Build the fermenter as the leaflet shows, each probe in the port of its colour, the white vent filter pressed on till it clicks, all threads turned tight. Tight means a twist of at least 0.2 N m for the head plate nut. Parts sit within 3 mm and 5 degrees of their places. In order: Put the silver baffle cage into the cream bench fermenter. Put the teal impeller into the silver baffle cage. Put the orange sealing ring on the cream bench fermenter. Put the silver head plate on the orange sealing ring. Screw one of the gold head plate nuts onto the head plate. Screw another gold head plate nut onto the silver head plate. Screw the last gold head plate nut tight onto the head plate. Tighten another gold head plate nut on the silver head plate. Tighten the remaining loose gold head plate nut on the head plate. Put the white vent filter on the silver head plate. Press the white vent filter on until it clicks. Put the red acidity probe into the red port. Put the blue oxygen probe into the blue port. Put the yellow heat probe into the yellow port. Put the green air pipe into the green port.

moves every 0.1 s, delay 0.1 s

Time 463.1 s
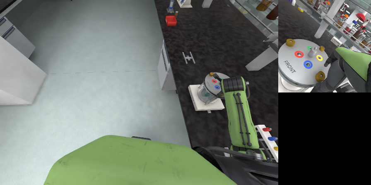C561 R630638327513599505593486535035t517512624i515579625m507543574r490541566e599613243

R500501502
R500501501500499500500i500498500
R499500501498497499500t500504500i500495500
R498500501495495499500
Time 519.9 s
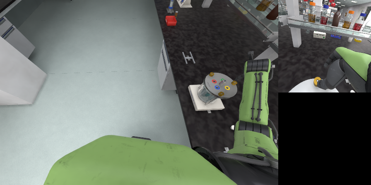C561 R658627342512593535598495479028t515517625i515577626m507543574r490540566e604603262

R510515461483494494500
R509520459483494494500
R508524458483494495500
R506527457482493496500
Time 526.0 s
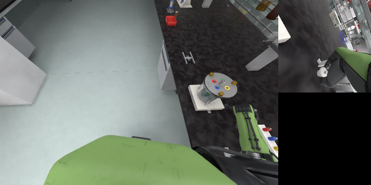C561 R668677286512590458596500528016t515526624i515568625m507545563r490544555e604609238

hold
R497495502499497499500
R494489504498493499500
R489481507497489498500
R485474513497487497500
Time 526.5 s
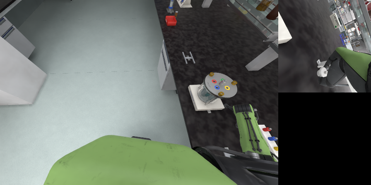C561 R668675287515589458595499532016t515526624i515568625m507545563r490544555e604609236

R482466519497485497500
R480461526497485497500
R480459531497486497500
R482458533498487498500
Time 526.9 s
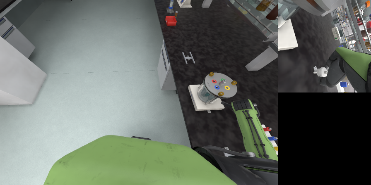C561 R661662294528587459586497550016t515526624i515568625m507545563r490544555e606607231

R485458536499488498500
R486459537499490499500
R486460537500490500500
R485461538500489500500
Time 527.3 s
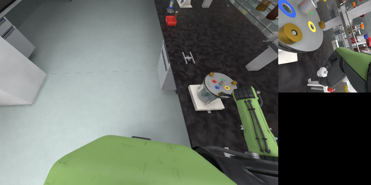C561 R655645308537585462576496565016t515526624i515568625m507545563r490544555e607606237

R483463539501488501500
R481465540501488501500
R479469541501487502500t500520495
R478473542501486502500
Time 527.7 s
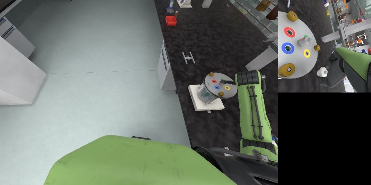C561 R649630324542586469565496576016t515526624i515568625m507545563r490544555e605606249

R477480540500486503500
R478486536500488503500
R481493529501490502500
R486498521501492501500
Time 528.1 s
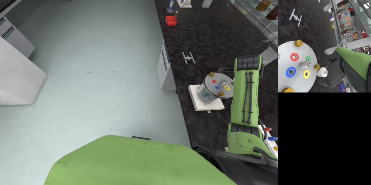C561 R640621341543587477550498587016t514526625i515568625m507545563r490544555e599607264

R492501511
R497500504
hold
hold
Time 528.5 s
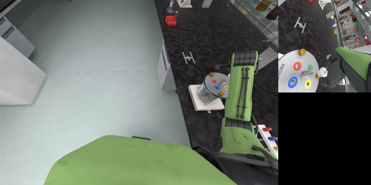C561 R636620347544588481543498590016t514526625i515568625m507545563r490544555e596608268

R499508500501500500500
R498515499
R498516499
R499511500500499500500
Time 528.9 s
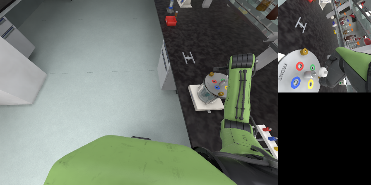C561 R636624346544588482543497590016t514526625i515568625m507545563r490544555e595609266

R500509500
R500508500
R500507500
R499508500500499500500t503520494
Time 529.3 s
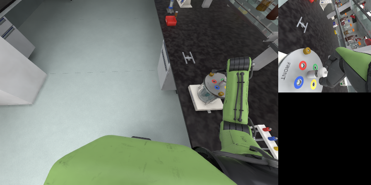C561 R636628346544588483542497591016t513526625i515568625m507545563r490544555e595610265

R500505500
R500502500
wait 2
Rt502510498i502489498
Rt500501500i500500501
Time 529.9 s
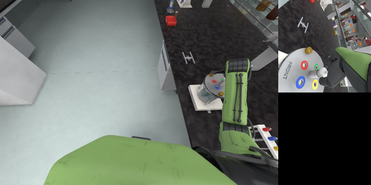C561 R636629347544588483541497591016t513525624i515569626m507545563r490544555e594611264

Rt500499500i500502500
Rt500497500i500502500
Rt500496500i500503499
Rt501495500i500504500m500499503r500499503
Rm500499506r500497506
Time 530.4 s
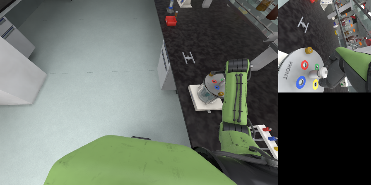C561 R636629346544588483542497591022t513522625i514572626m507545563r490544555e594611264

Rt502498500i501501500r500497507
Rt501500500m499500506r500498507
Rm499500506
R500498500r500500503
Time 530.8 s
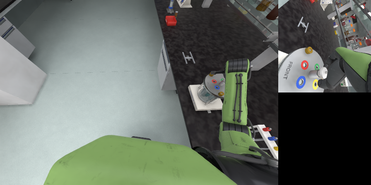C561 R636629346544588483542497591024t514519624i515574626m506544570r490540563e594611264

R499494500500501500500
R499491500m500500502r500500501
R499490501
R499493501
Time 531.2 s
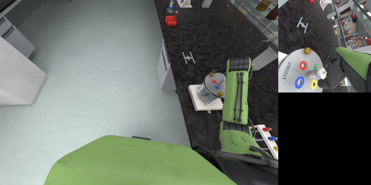C561 R635627346544588483542497591024t515520625i516574626m506544574r490540566e594610265

hold
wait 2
Rt500509500i499491500
Rt501503500i500497500
Rt501509498i501491498m500500498r500500499
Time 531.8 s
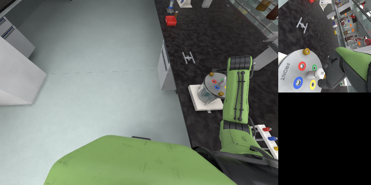C561 R635626347544588483542497591022t515521625i515573626m506544574r490540566e595610266

Rt500505500i500494500m501500500r500500501
Rt500504500i500496500m500499500
Ri499498501m500500501r500500501
Rt500501500i500499500
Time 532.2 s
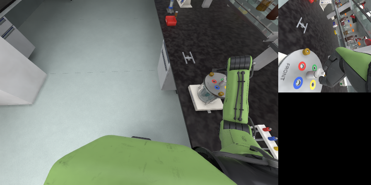C561 R635626347544588483542497591010t515529624i515565626m507543574r490540566e595610266

Rt500505499i500493499m500500499r500500499
Rt500508498i501490497m500500497r500500497
hold
R500501499t501505499i501494498m500500497r500500497
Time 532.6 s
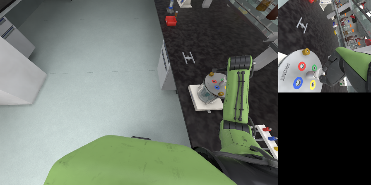C561 R635626347544588483542497591005t515532624i516561625m506543572r490540565e595610266

R500504499m500500497r500500497
R500507499m500500497
R500509499m500500497r500500497
R500512499m500500497r500501498
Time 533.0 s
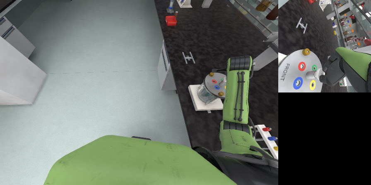C561 R636626347544588484542496591005t515532624i516561625m506544569r490540561e595610266

R500514500499499501500
R501515500m500500499
R501514499
Rt503505499i501492498m500500501
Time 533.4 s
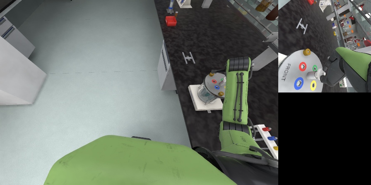C561 R636626348545588485541495591006t513532624i515562625m507544567r490541560e595610266

Rt503506499i501491498
Rt503507498i501490497m500500499r500501499
R502511499t503508498i502489497
R502508499498501501500t503510497i502488496m500501498r500501498
R502504499i502487496m500501498
R502501499m500501498r500501498
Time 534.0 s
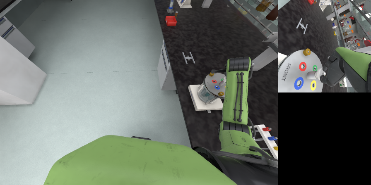C561 R635626347544588484541496591006t513532623i515562625m507544566r490542558e595610265

R501499499499501501500t503510497m500500498
R501499499
hold
Rt503509498i502489497r500500499
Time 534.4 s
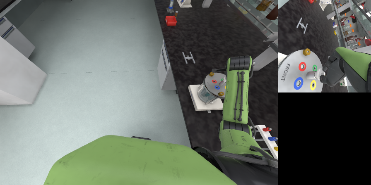C561 R635626347543588483542497591006t514532624i515561625m507545563r490543557e594610265

Rt502509498i502490497
Rt502507498i501492497r500499500
Rt501500499i500500499m500501503r500498504
Rt501491500i499509500m500499509r500498508
Rt501488501i500512501m500500507
Rt501487501i500512501m499499504r500499506
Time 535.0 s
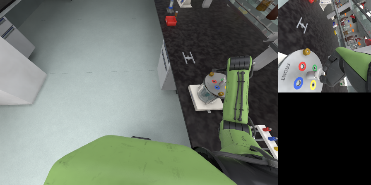C561 R635626347543588483542497591007t514531623i516563625m507544566r490541560e595610265

Rt500493501i500506500m499500502
Rt500498500m500499504r500499502
Rr500500501
R500501500m500500502
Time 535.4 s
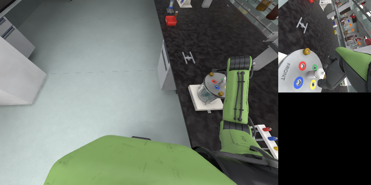C561 R635626347543588483542497591025t515519625i515574625m506543572r490540565e595610265

R500504500
R500507500
R499508500500499500500
R499507500
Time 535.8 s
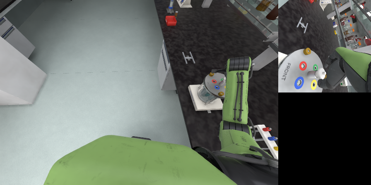C561 R635627347543588483542497591024t515520624i515574625m506543574r490540566e594610265

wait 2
R500500500
hold
Rt500505500i500495500
hold
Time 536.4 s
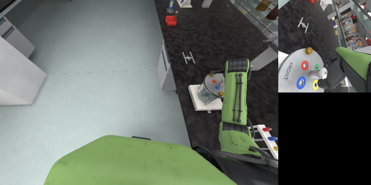C561 R635629347544588483541497591024t515520624i515574625m506543574r490540566e594611264

hold
Rt500499500i500495500
hold
Rt500503499i500498499
Rt501511498i501491498m500500498r500500498
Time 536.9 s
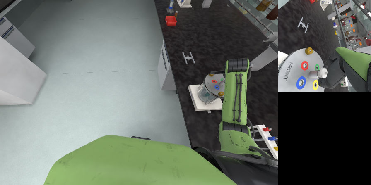C561 R635629347544588483541497591019t515522624i515569626m506543574r490540566e594611264

Rt501517496i502485495m500500497r500500497
Rt501519496i502483495m500500497
R500498500i502482495m500500497r500500497
R499497500m500500497r500500497
R500496500m500500497
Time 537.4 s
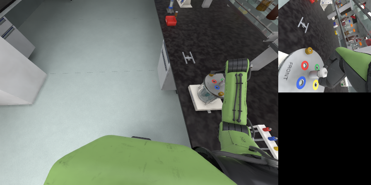C561 R635629347543588483542497591016t515525624i516568625m506544570r490540562e594611264

R500495500m500500497r500500497
hold
Rt501518495m500500497r500501497
hold
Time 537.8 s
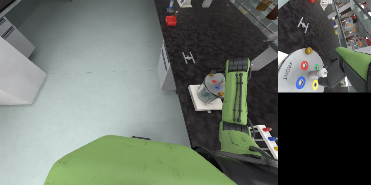C561 R635629346543588483542497591016t516524625i516567625m506544567r490541559e594611264

Rm500500497r500501498
Rt500510498i501492498m500500499r500500499
Rt499500500i499500500m500500502r500499501
Rt500499500i500502500
Rt500498500i500503500m500500502
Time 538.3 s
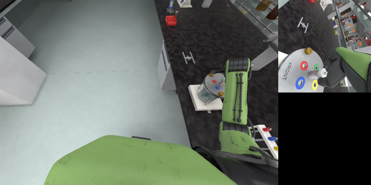C561 R635628347544588483542497591018t516522625i515568625m506543566r490541557e594610264

Rt500497500i501504500
Rt500496500i500505500m500500502r500500502
Rt499497500m500500504r500500505
Rm500500506r500500505
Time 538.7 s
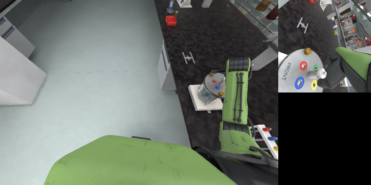C561 R635628347544588483542497591024t516519625i516573625m506543568r490540559e594610265

Rm500500505r500500505
Rr500500503
R499496500500501500500m500500502r500500502
R500489500
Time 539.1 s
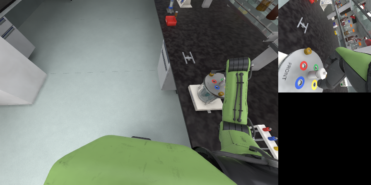C561 R635628347544588483542497591025t515518625i516574625m506543573r490540565e594610265

R500481500500502500500r500500501
R500475500500502500500
R500474500500502500500
R500476500500502500500
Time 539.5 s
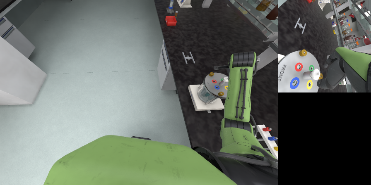C561 R635620347543588482544497590025t515518625i516574625m506543574r490540566e595608267

R500483500
R500491500
hold
hold
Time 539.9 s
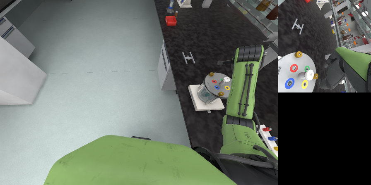C561 R635614347543588481545497589025t515518625i516574625m506543574r490540566e596606270

hold
hold
hold
R500501500
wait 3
B500500496
B500500485
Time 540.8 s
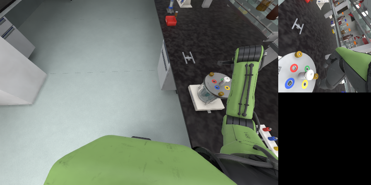C561 R635614347543588481545497589025t515518625i516574625m506543574r490540566e596606270

B500500469
R501500498 B500500453
B500500439
R501500498 B500500430
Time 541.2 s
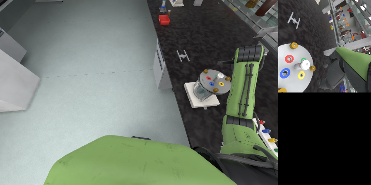C561 R636614346543588481545497589025t515518625i516574625m506543574r490540566e597606269

R500499499500500500500 B500500426
B500500426
B500500431
B500500439
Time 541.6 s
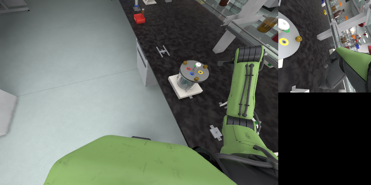C561 R636614346543588481546497589025t515518625i516574625m506543574r490540566e596606269

B500500451
B500500465
R499500501 B500500482
R498500501
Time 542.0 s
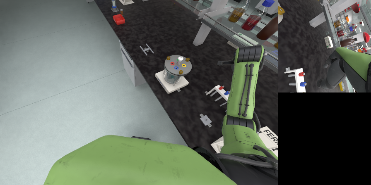C561 R635614346543588481545497589025t515518625i516574625m506543574r490540566e596606270

R498500502
hold
hold
hold
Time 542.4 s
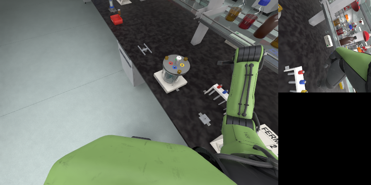C561 R635614347543588481545497589025t515518625i516574625m506543574r490540566e596606270

R504509502500500500500t500503500i500499500
R509519505499500501500t500505499i500497499
R514532508t500511498i500491499m500500498r500500498
R518538510499500502500t500504499i500498500m500501500r500500499
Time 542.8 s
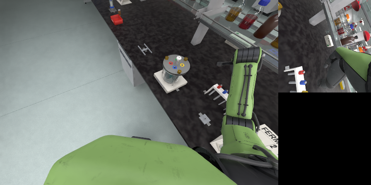C561 R637618348542588481545498589023t515520625i516573625m506543574r490540566e596606270

R520544509500500502500t500507499i500493499m500500498r500500498
R520542508500500502500t499495501i499504501m500500501r500500501
R516536506m500500501
R511526504501500501500
